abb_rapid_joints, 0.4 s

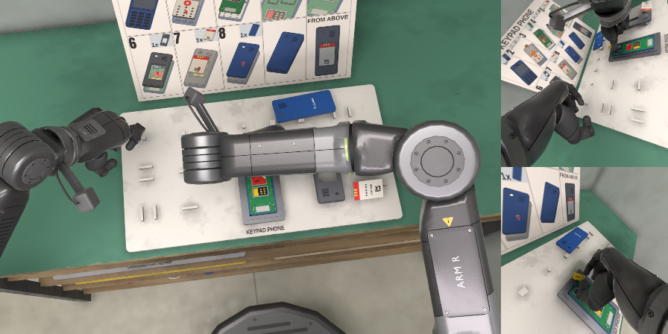R joints 121 0 -110 88 93 -105 157, 501 -14 35, 9 1 -100, 27 -96 1, 3, tips 18 33 106, 18 59 108, 6 43 69, -10 41 61, -21 40 55. L joints 78 56 -44 106 88 -82 -6, 512 231 84, -1 0 -100, -64 76 1, 13, tips 18 -27 107, 17 -67 108, 7 -43 74, -10 -40 66, -21 -39 59. Torso joints 170. Base. Camera 210 44 892, 30 -3 -95, -13 -99 -1
T_ROB_R: MoveAbsJ [121.4,0.3,-109.6,87.8,92.6,-105.1,156.7], vmax, fine, tool0;
T_ROB_R: g_MoveTo 2.8;
T_ROB_R: Set_thumb [17.7,33.2,106.1];
T_ROB_R: Set_index [18.3,58.5,107.7];
T_ROB_R: Set_middle [6.4,43.4,68.9];
T_ROB_R: Set_ring [-9.6,41.0,61.0];
T_ROB_R: Set_little [-21.3,40.0,55.5];
T_ROB_L: MoveAbsJ [77.9,56.0,-44.4,105.8,88.3,-82.2,-5.7], vmax, fine, tool0;
T_ROB_L: g_MoveTo 13.0;
T_ROB_L: Set_thumb [17.8,-27.0,106.6];
T_ROB_L: Set_index [17.2,-66.8,107.7];
T_ROB_L: Set_middle [6.6,-43.3,73.8];
T_ROB_L: Set_ring [-10.1,-40.2,65.5];
T_ROB_L: Set_little [-21.3,-38.9,59.2];
Set_torso [170.5];
Set_base [0.0,0.0,0.0];

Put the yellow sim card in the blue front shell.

T_ROB_R: MoveAbsJ [124.6,9.0,-108.5,111.5,78.5,-93.5,139.5], vmax, fine, tool0;
T_ROB_R: g_MoveTo 0.5;
T_ROB_R: Set_thumb [17.7,34.5,105.3];
T_ROB_R: Set_index [18.4,56.6,106.7];
T_ROB_R: Set_middle [6.3,43.4,69.7];
T_ROB_R: Set_ring [-9.7,41.1,60.7];
T_ROB_R: Set_little [-21.0,40.0,55.6];
T_ROB_L: MoveAbsJ [77.7,55.9,-44.5,105.7,88.1,-82.0,-5.9], vmax, fine, tool0;
T_ROB_L: g_MoveTo 13.4;
T_ROB_L: Set_thumb [17.8,-26.9,106.7];
T_ROB_L: Set_index [17.1,-66.7,107.6];
T_ROB_L: Set_middle [6.6,-43.4,73.9];
T_ROB_L: Set_ring [-10.2,-40.2,65.2];
T_ROB_L: Set_little [-20.9,-39.4,58.8];
Set_torso [171.9];
Set_base [-0.1,0.0,0.0];
